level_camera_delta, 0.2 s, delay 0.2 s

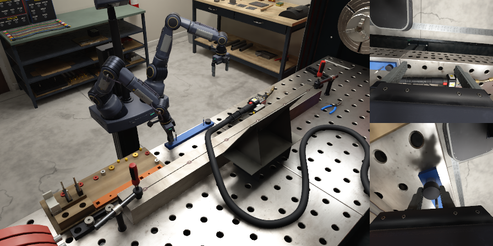R -107 1074 1332, 16 98 7, -42 1 91, 37. L 211 890 1780, 0 100 0, 77 0 64, 110. Base. Camera 1988, -1 59 81, 100 2 0

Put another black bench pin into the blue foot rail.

R499520502501500501463 L500500500500500500500 B500500500
